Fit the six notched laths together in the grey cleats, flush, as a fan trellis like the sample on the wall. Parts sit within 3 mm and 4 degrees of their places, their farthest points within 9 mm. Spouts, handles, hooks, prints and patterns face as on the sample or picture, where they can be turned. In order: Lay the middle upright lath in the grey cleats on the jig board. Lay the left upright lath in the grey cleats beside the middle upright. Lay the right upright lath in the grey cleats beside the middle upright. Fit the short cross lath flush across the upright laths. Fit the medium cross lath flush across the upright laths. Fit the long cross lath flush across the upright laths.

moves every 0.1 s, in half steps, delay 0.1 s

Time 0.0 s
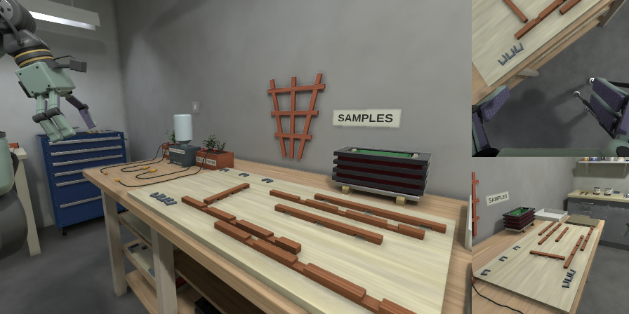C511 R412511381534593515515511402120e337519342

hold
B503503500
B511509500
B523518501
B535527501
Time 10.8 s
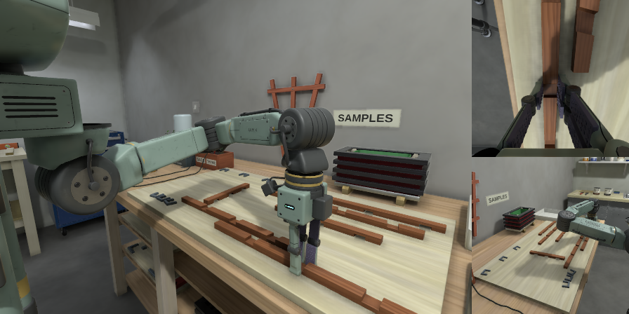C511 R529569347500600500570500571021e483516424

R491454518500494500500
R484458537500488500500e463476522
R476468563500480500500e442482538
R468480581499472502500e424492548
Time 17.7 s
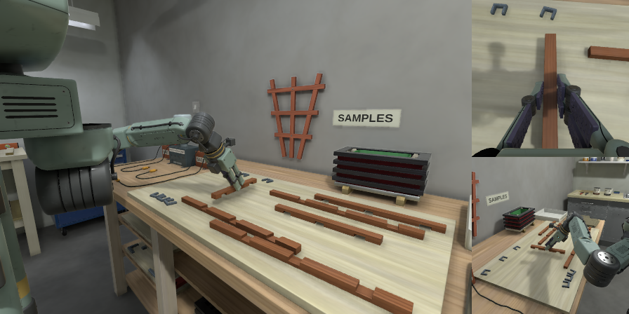C511 R500560442538580546577500437021e388523438

R532522482
R511528493
R500526500
R499516502
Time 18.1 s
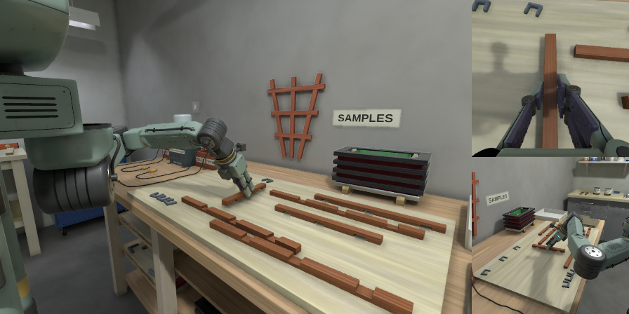C511 R506565438538580546577500437021e399523442

R500510500
R500506500
hold
hold
R500502500500500500516
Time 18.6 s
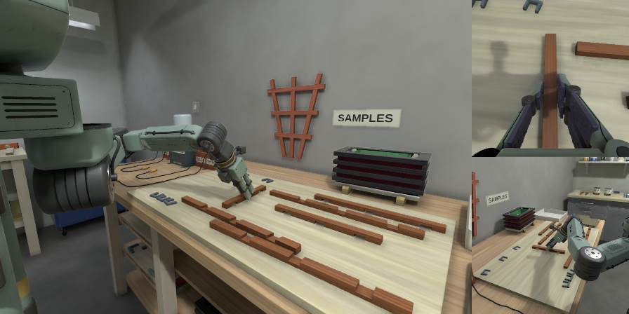C511 R506567439538580546577500437021e399525442

hold
hold
hold
hold
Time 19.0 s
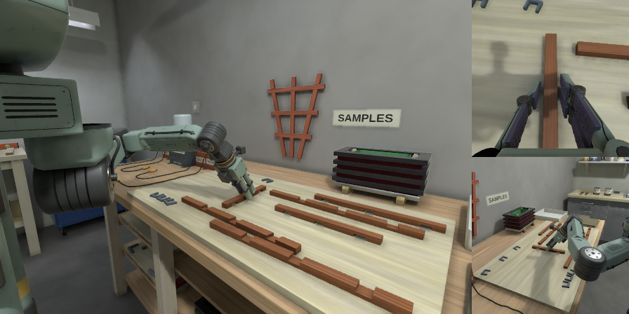C511 R506567439538580546577500437035e399525442

hold
hold
hold
R500480500
R501458498
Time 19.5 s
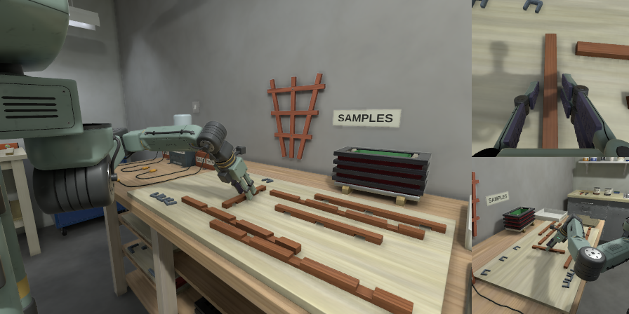C511 R506567438538580546577500437037e399525442

R504442486500506500500
R509444473500514500500
R514456457500522500500e507474497
R518472443500530500500e505484499
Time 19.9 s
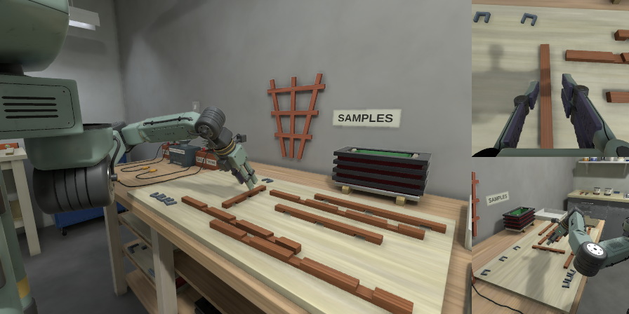C511 R508556435541580544573500432037e399520442

R521488431500536500500e508500502
R523496423500540500500e515514507
R525502419500540500500e521512508
R525500419500540500500e523510509
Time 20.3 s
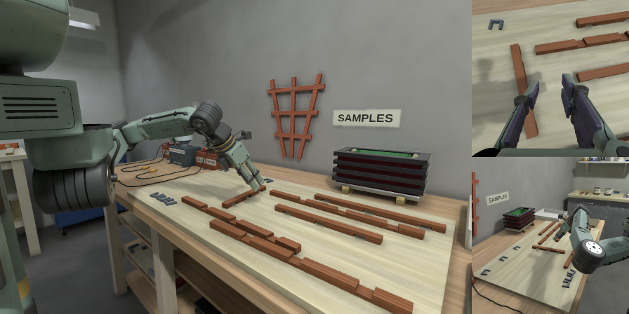C511 R512553420550580532554500416037e401519442

R524500418500542500500
R521500422500540500500
R524502418498542499500
R526500418498542499500
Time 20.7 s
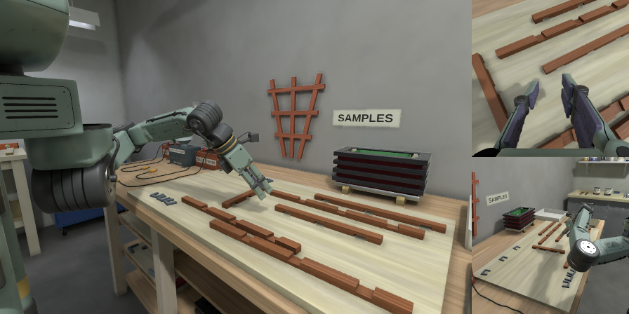C511 R516553404558580517527501404037e407521444

R525500419500540500500
R524500418500540500500
R523500420499540502500e550504507
R523500420497542501500e552506503
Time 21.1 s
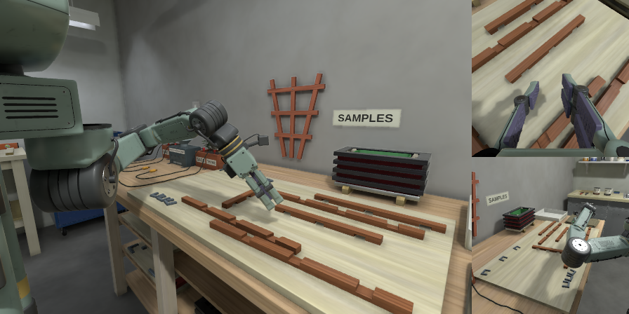C511 R521553387560580500499500400037e417523445

R523500420498542499500
R521500422500540500500
R523500420500540500500
R523500420500540500500
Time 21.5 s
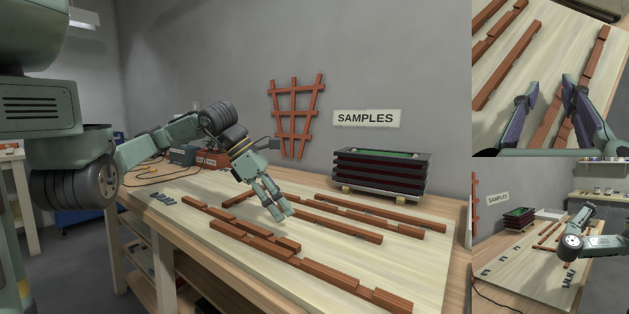C511 R526553370557580482470500405037e429524446

R521502422498540499500e565508493
R520504421498540499500
R518508431500536500500
R515512444500528500500
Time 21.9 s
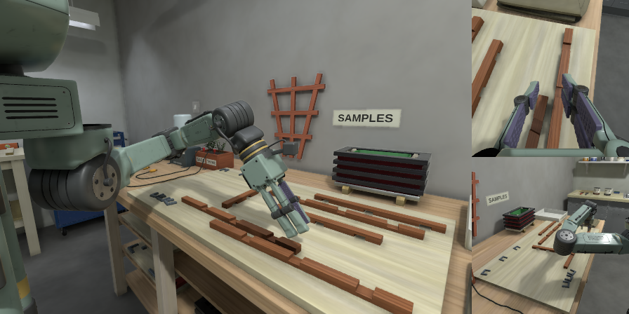C511 R530554354550580467444500417037e443526444

R511512462500520500500
R506512475498514499500
R502506489
R500502496
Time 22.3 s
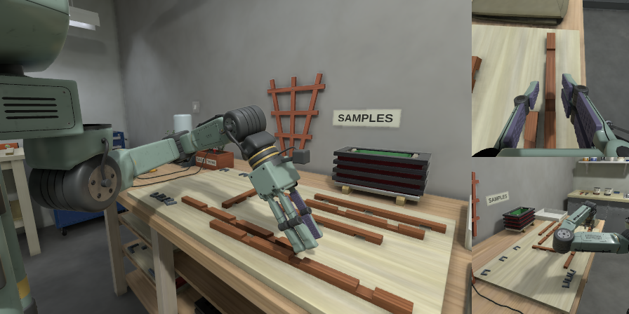C511 R532556347545580460434500425037e452528442

hold
hold
R501518503
R502536504
R503546502e496518502
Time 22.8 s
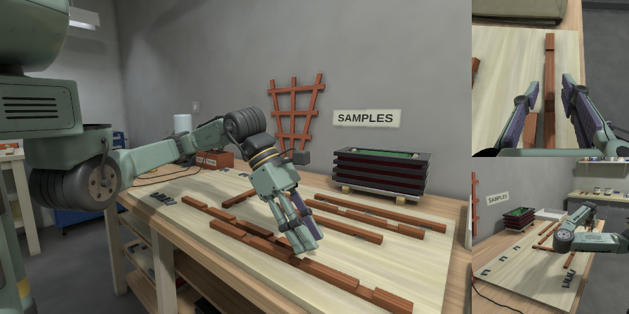C511 R532557347545580460434500425037e452530442

R502542501
R499532502
R499518502
R500508500
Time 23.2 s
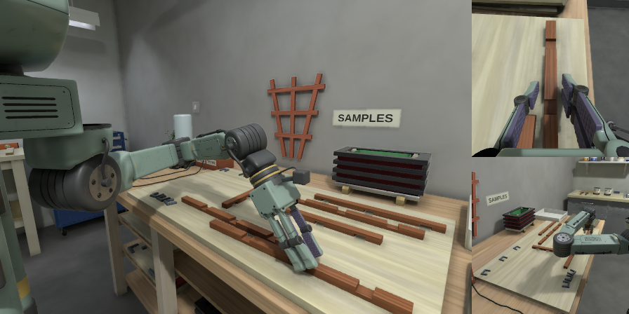C511 R533566347545580460434500425037e451534442

hold
hold
hold
R500500500500500500463
hold
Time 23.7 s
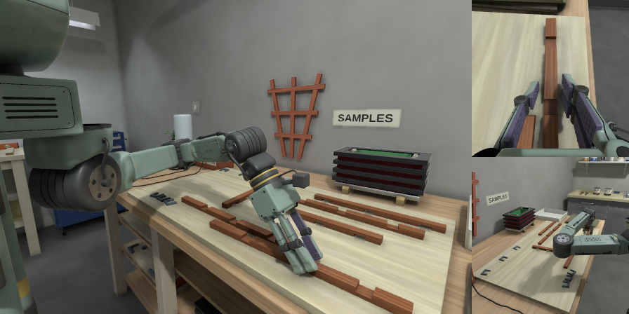C511 R533567347545580460434500425037e451534442

hold
hold
hold
hold
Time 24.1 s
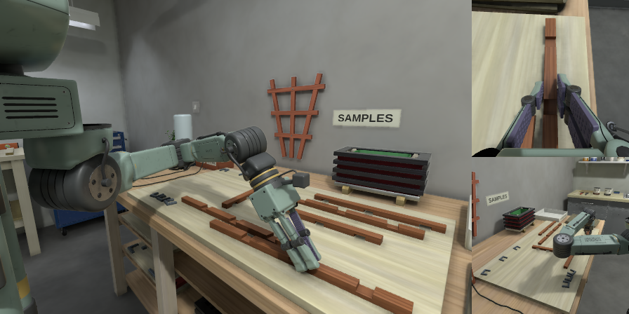C511 R533567347545580460434500425021e451534442

hold
hold
hold
hold
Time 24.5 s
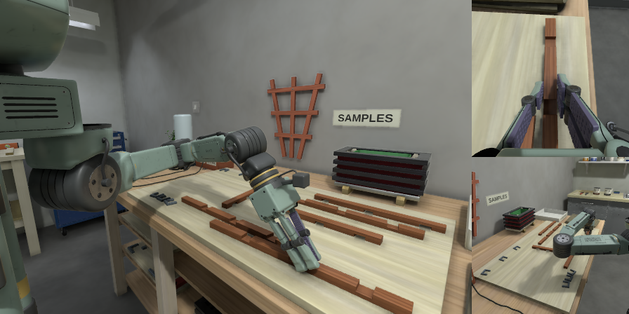C511 R533567347545580460434500425021e451534442

R500482500
R500466504
R496456519502494501500
R490458536500488500500
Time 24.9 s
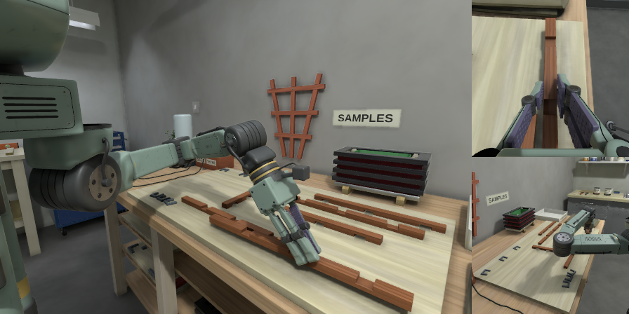C511 R532562348545580460434500425021e451533442

R483466560500482500500
R477480577500476500500e420490517
R471490595500470500500
R469496602500468500500
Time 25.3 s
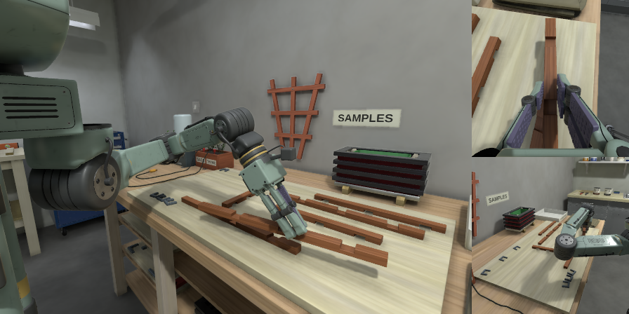C511 R529557361551580467446500416021e440530445

R466500606499468502500
R466502606501468503500e401508498
R464502607502466501500e397504492
R462500606502466501500e402506488
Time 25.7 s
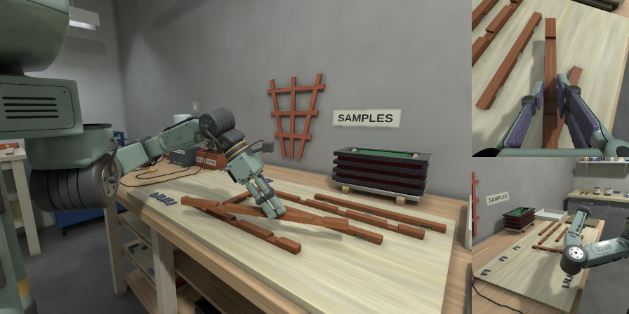C511 R522556383557580479466499406021e419533446

R462500606500466500500e411510481
R463500608500466500500
R461500607502466501500
R461500607502466501500
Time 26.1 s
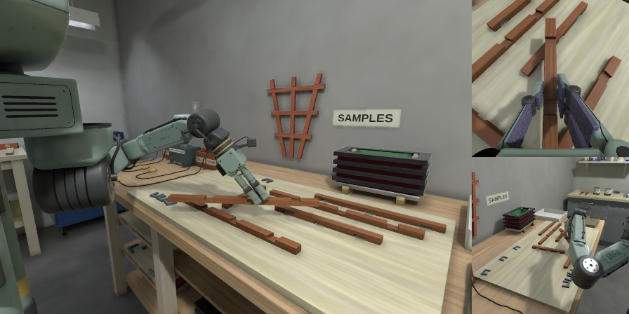C511 R514556404560579493490499401021e400535442

R459500606500464500500e437500473
R458500608500464500500e439496473
R458500605502466501500
R456500607502466501500
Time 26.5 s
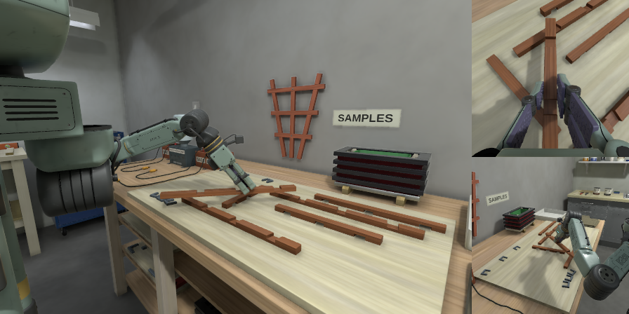C511 R506556426560579508514499401021e386537437

R456502604500466500500
R456500604500466500500e467500480
R456498604500466500500e471492482
R456498604502466501500e478492487
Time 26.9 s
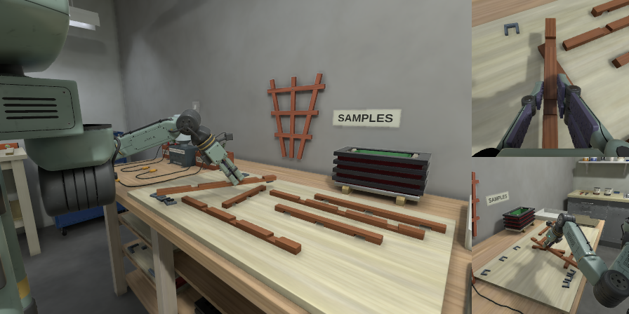C511 R497557448556580522537499407021e378538432

R454500603502466501500e484492488
R452502602500466500500e489492491
R454508599500466500500
R456516592500470500500
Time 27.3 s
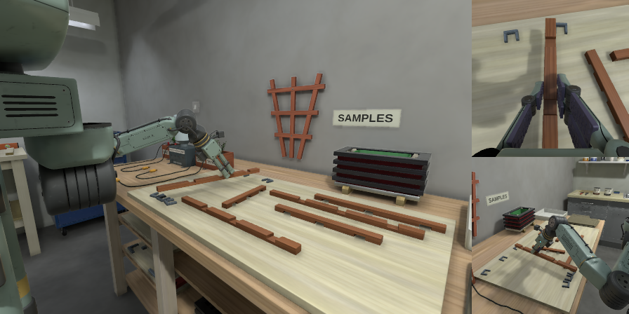C511 R488557469550580534558499418021e374536430

R464522574502476501500
R472528553502482501500
R485526528502488501500
R496518511
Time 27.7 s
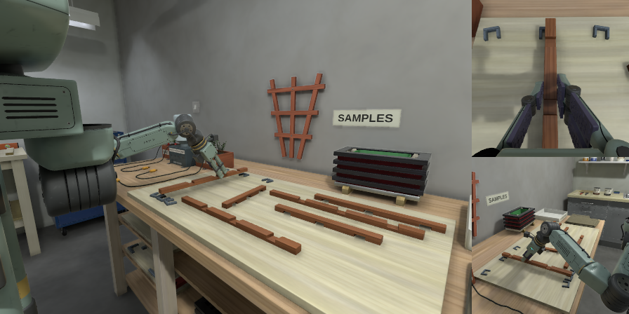C511 R481562483543580542570499429021e373539429

R499508502
hold
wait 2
R502502501
R502504501
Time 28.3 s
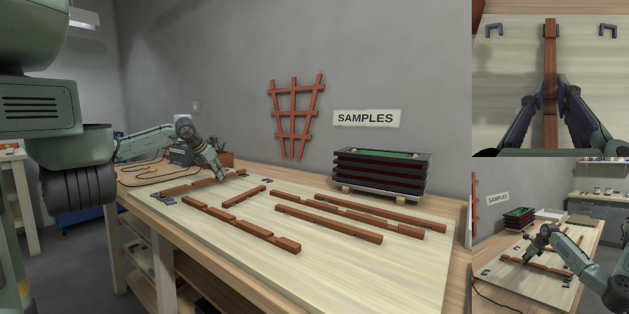C511 R481563484543580543571500429021e372540429

R503508499
R501510498
R500510500
R500512500
